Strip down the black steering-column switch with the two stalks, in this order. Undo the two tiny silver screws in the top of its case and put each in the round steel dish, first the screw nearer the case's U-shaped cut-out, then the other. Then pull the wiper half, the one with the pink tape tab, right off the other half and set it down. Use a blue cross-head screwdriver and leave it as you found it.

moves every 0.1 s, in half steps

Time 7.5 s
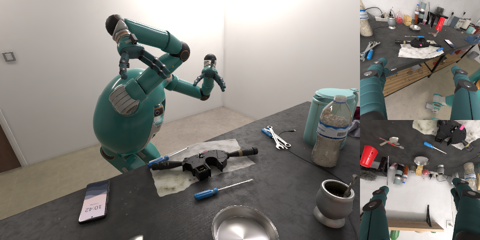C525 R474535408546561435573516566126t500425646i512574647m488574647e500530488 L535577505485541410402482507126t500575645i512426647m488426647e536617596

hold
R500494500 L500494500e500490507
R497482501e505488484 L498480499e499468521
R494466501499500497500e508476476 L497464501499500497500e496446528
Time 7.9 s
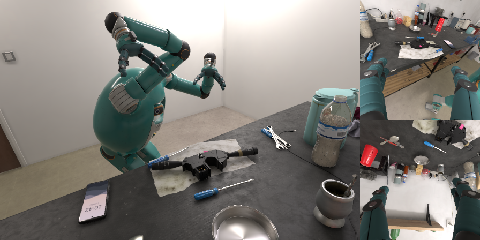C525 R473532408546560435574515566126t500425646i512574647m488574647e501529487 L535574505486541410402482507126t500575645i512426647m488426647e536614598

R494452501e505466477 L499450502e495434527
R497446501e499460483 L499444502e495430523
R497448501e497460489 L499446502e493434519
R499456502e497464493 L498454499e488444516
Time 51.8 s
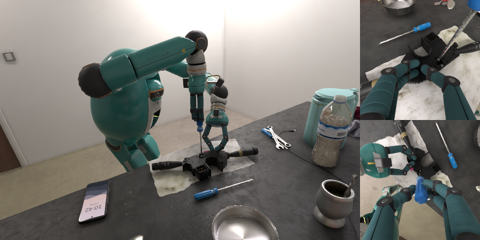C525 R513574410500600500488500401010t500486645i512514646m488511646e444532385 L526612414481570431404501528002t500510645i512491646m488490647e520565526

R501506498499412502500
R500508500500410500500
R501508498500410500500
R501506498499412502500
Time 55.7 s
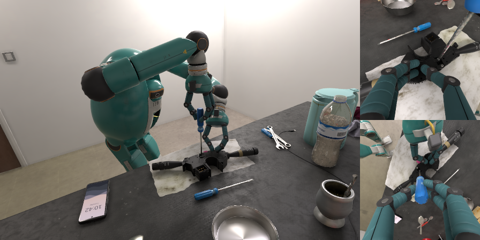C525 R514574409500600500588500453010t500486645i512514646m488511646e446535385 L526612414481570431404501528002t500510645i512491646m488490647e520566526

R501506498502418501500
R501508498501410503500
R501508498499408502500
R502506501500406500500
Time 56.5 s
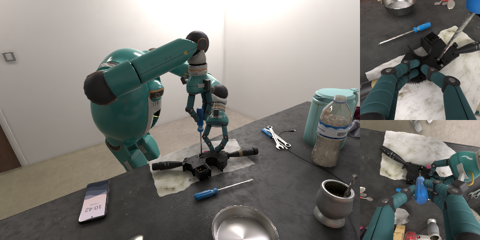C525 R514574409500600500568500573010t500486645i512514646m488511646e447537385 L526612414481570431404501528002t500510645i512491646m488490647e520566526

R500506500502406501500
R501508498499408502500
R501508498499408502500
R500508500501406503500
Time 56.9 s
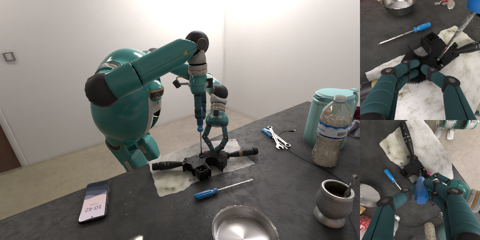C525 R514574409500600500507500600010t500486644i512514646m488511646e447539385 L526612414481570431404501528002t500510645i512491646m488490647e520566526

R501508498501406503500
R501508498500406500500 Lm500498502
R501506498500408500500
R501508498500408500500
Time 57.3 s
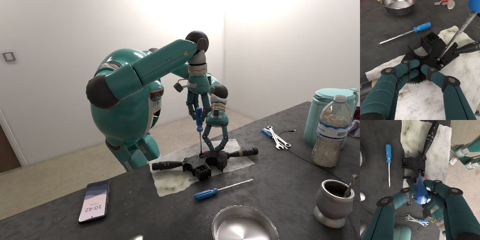C525 R514574409500600500442500582010t500486644i512514646m488511646e448540385 L526612414481570431404501528002t500510645i512491646m488491647e520566526

R501508498500406500500
R501508498499406502500
R501508498499408502500
R501506498500408500500 Lm500498501
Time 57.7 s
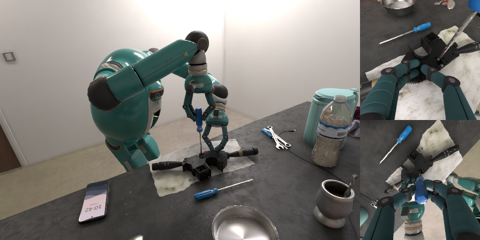C525 R514574409499600500404500527010t500486644i512514646m488511646e448541385 L526612414481570431404501528002t500510645i512491646m488491647e520566526

R503508499502408501500
R503508499500426500500 Lm500497501
R503508499500462500500
R501508498
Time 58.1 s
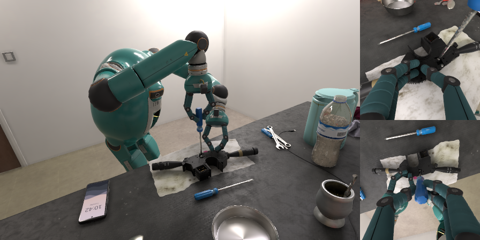C525 R514574409500600500402500478010t500486644i512514646m488511646e449542385 L526612414481570431404501528002t500510645i512491646m488491647e520566526

hold
hold
R501504498e496494500
R501502498e496488500
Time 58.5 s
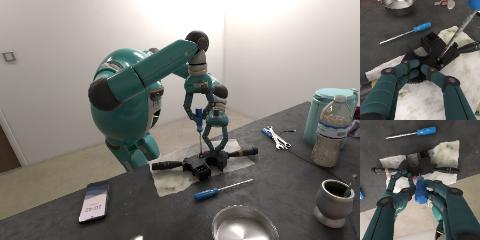C525 R514574409499600500403499478010t500486644i512514646m488511646e448542385 L526612414481570431404501528002t500510645i512491646m488491646e520566526

hold
hold
hold
hold
R501502498
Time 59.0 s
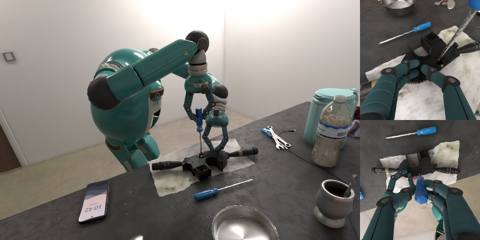C525 R514574409499600500403499477010t500486644i512514646m488511646e448541385 L526612414481570431404501528002t500510645i512491646m488491646e520566526

R501502498500508500500e497486501
R501502498500544500500e493478500
R501500498498582499500 Lm500497502
R501502498498600499500e494478501 L500514500
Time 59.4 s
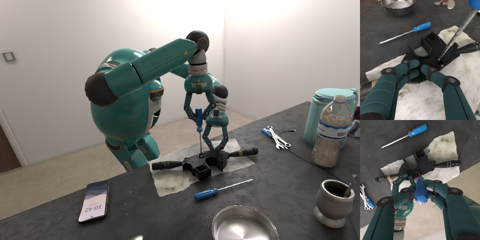C525 R514574409499600500400499509010t500486644i512514646m488511646e447538385 L526612414481570431404501528002t500510645i512491646m488491646e520566526

R501502498500604500500
R501500498501604498500 L500512500
R503502499501604498500e497492501
R501502498498604499500
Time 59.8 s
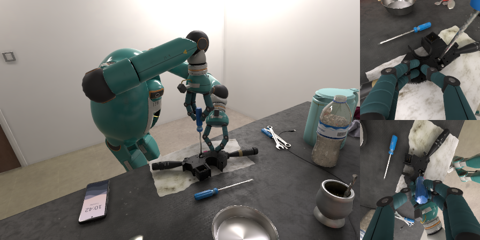C525 R514574409499600500435499576010t500486644i512514646m488511646e446535385 L527612414481570431404501528001t500510645i512491646m488492646e520566526

R501500498498604499500 Lm500495502
R501502498500604500500 L499514502
R501502498500604500500e497492501 Lm500495503
R501502498500604500500
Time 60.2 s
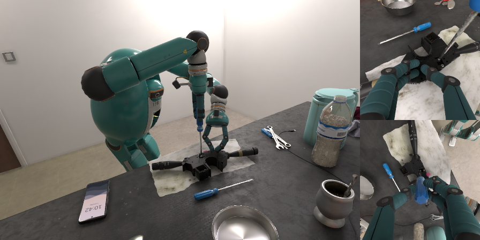C525 R514574409499600500507500600010t500486644i512514646m488511646e446534385 L527612414481570431404501528002t500510645i512491646m488491646e520566526

R501502498500604500500 Lm500495503
R501502498500604500500
R501502498500604500500 Lm500494503
R501502498500606500500
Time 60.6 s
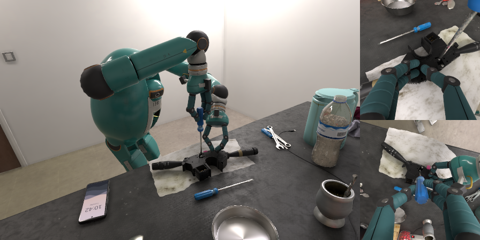C525 R514574409499600500569500573010t500486644i512514646m488511646e445533385 L527612414481570431404501528001t500510645i512491646m488492646e520566526

R501502498500606500500e497490501
R501502498500604500500 L500512500
R501500498500604500500 Lm500494503
R501500498500604500500
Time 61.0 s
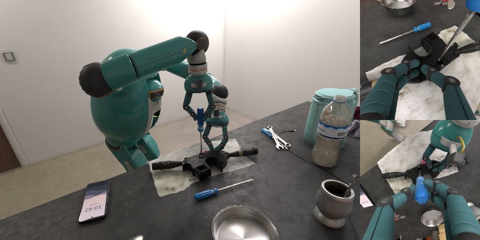C525 R514574409500600500600500494010t500486644i512514646m488511646e445532385 L527612414481570431404501528002t500510645i512491646m488491647e520566526

R501502498500606500500
R500502500500604500500t500523488i500478489 Lm500493503
R500502500500604500500e499492502
R501502498500604500500
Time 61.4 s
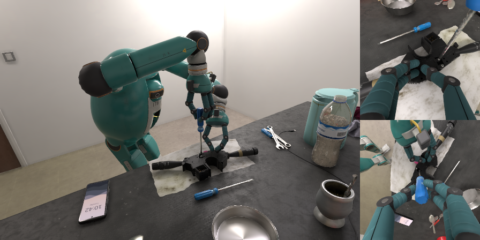C525 R514574409499600500566500425010t500486644i512514646m488511646e445531385 L527612414481570432404501528002t500510645i512491646m488491647e520566526

R501500498500606500500
R501502498500604500500 Lm500493502
R501502498500604500500 L500514500
R501502498500604500500e499490502
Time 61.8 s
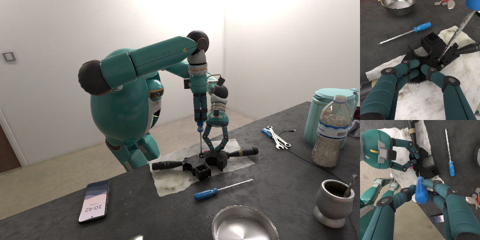C525 R514574409499600500504500400010t500486644i512514646m488511646e445530385 L527612414481570431404501528002t500510645i512491646m488491647e520565526

R501500498500604500500 L500512500
R501500498498604499500
R501502498499598497500
R501504498501560498500
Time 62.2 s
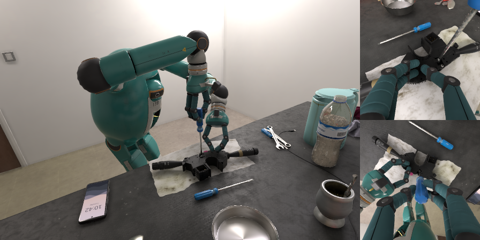C525 R514574409499600499433499426010t500486644i512514646m488511646e444529386 L527612414481570431404501528002t500510645i512491646m488490646e520565526

R501506498500522500500 Lm500494503
R503506499
Lm500495503
R501506498
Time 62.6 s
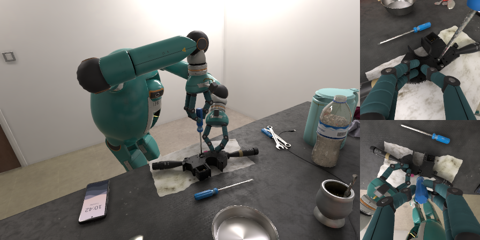C525 R514574409500600500420499440010t500486644i512514646m488511646e444529386 L527612414481570431404501528002t500510645i512491646m488490647e520565526

hold
L500514500
R501506498500478500500 Lm500496502
R501508498502442501500
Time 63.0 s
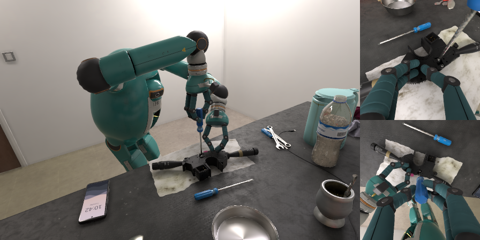C525 R514574409500600500428500431010t500486644i512514646m488511646e444529386 L527612414481570431404501528002t500510645i512491646m488490647e520565526

R501508498502418501500
R501508498500410500500
R501506498500406500500
R501508498499406502500 Lm500496502
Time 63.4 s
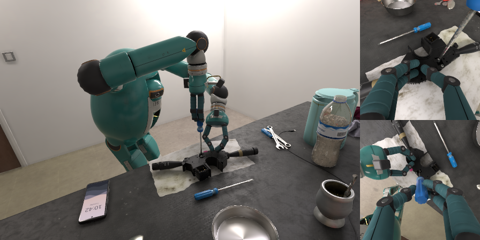C525 R514574409500600500477500403010t500486644i512514646m488511646e444530385 L527612414481570431404501528002t500510645i512491646m488490647e520565526

R501508498499406502500
R501508498502406501500 L500512500
R501506498502406501500
R501508498499406502500 Lm500496502
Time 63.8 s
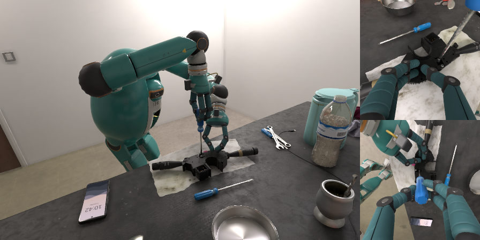C525 R514574409500600500551500414010t500486644i512514646m488511646e445531385 L527612414481570431404501528002t500510645i512491646m488490647e520565526

R500508500499406502500
R500506500502406501500
R501508498502406501500 L500512500
R501508498499406502500 Lm500496502
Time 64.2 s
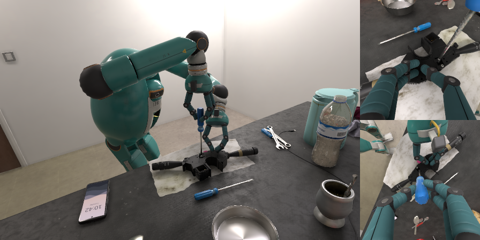C525 R514574409500600500594500465009t500486644i512514646m488511646e445533385 L527612414481570431404501528002t500510645i512491646m488490647e520565526

R500508500499406502500
R500508500501406503500
R501506498502406501500
R501508498502406501500
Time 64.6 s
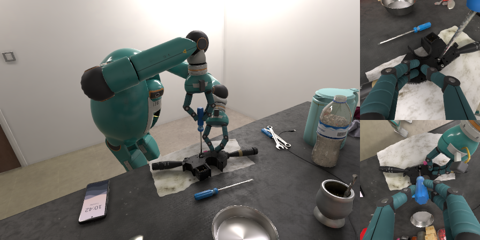C525 R514574409500600500595500532010t500486644i512514646m488511646e446534385 L527612414481570431404501528002t500510645i512491646m488491647e520565526

R499508497499408502500
R499508497499406502500
R500506500501406503500
R500506500501406503500
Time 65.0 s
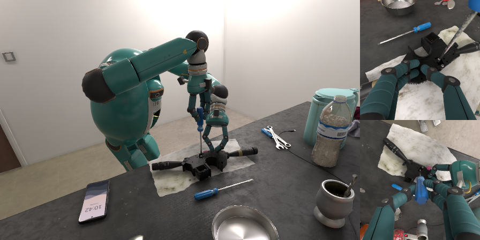C525 R514574409500600500554500584010t500486644i512514646m488511646e446536385 L527612414481570431404501528002t500510645i512491646m488491647e520565526

R501508498499406502500
R501508498499406502500
R501508498499406502500
R501508498501406503500
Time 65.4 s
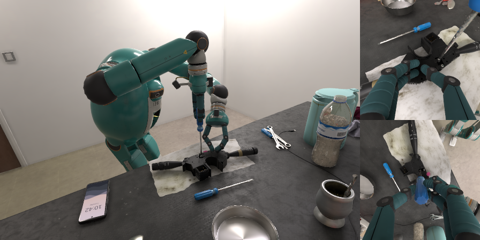C525 R514574409500600500489500599009t500486644i512514646m488511646e447537385 L526612414481570431404501528002t500510645i512491646m488491647e520565526

R501508498501406503500
R499508497500406500500 L500514500
R498508499500406500500
R500508500499406502500 L500512500
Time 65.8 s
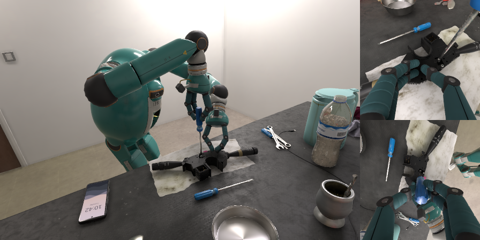C525 R514574409500600500429500570009t500486644i512514646m488511646e447538385 L526612414481570431404501528002t500510645i512491646m488491647e520565526

R503508499499406502500
R501508498499406502500
R499510497499406502500
R501508498502406501500
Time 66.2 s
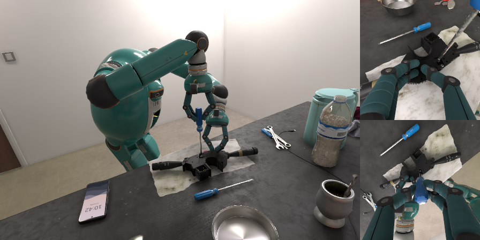C525 R514574409500600500400500510009t500486644i512514646m488511646e448540385 L526612414481570431404501528002t500510645i512491646m488490647e520565526

R501508498502412501500
R501508498500444500500
hold
R501508498499494502500
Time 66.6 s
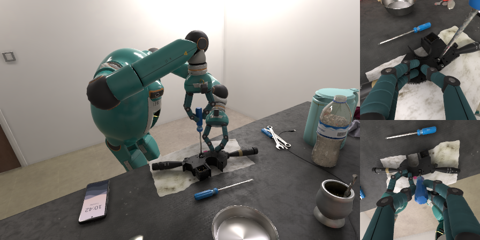C525 R514574409500600500403500478009t500486644i512514646m488511646e448541385 L526612414481570431404501528002t500510645i512491646m488490647e520565526

hold
hold
R501506498e496494500
R501504498500506500500e491482499
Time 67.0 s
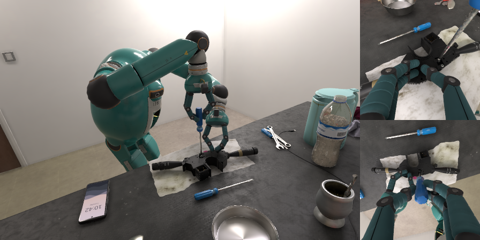C525 R514574409499600500403499478010t500486644i512514646m488511646e448540385 L526612414481570431404501528002t500510645i512491646m488491647e520565526

R501504498500542500500e491482499
R501504498500580500500
R501504498500600500500
R501504498500604500500
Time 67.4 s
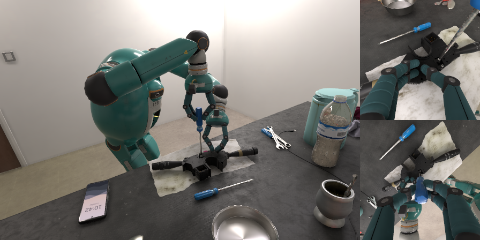C525 R514574409499600500407499536010t500486644i512514646m488511646e447538385 L527612414481570431404501528002t500510645i512491646m488491647e520565526

R501504498498604499500
R501504498498604499500
R501504498500606500500e497490501
R501504498500606500500
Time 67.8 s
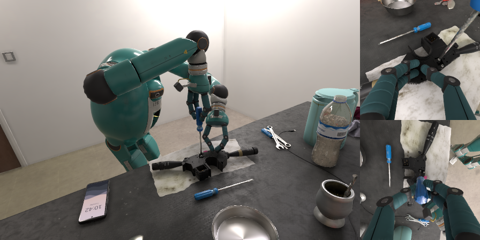C525 R514574409499600500459500591010t500486644i512514646m488511646e447536385 L527612414481570431404501528002t500510645i512491646m488491647e520565526

R501502498500606500500
R501502498500604500500
R499504497500604500500
R501504498500604500500
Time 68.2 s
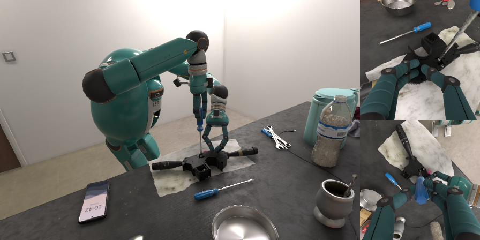C525 R514574409500600500535500594010t500486644i512514646m488511646e446536385 L527612414481570431404501528002t500510645i512491646m488491647e520565526

R501504498500606500500e497490501
R501502498500604500500
R501502498500604500500
R501502498500604500500
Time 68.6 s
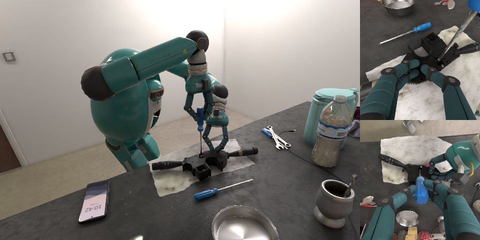C525 R514574409500600500591500542010t500486644i512514646m488511646e446534385 L527612414481570431404501528002t500510645i512491646m488491647e520566526

R501504498500606500500
R501504498500606500500
R501502498500604500500
R501502498500604500500e497490501
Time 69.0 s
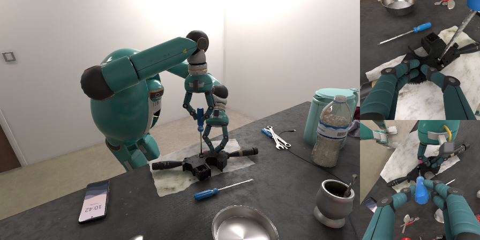C525 R514574409500600500594500466010t500486644i512514646m488511646e446534385 L527612414481570431404501528002t500510645i512491646m488491647e520566526

R501502498500606500500
R501502498500604500500
R501504498500606500500
R501502498500606500500
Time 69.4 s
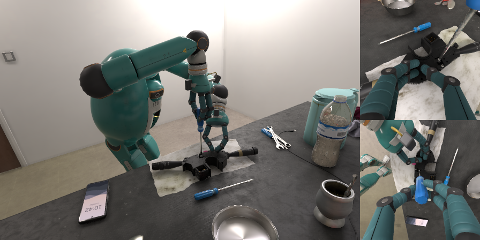C525 R514574409499600500542500409010t500486644i512514646m488511646e445532385 L527612414481570431404501528002t500510645i512491646m488491647e520566526

R501502498500604500500
R501504498500604500500
R501502498500606500500e494488501
R501502498498606499500
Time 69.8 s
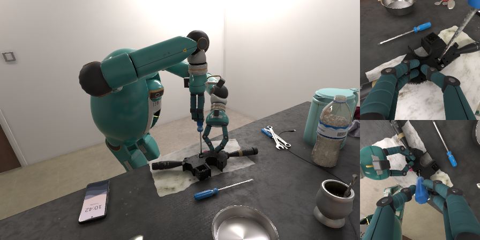C525 R514574409499600500475500403010t500486644i512514646m488511646e445531385 L527612414481570431404501528002t500510645i512491646m488491647e520566526

R501504498498604499500
R502504501501596498500 Lm500495502
R501506498500562500500
R501508498500522500500
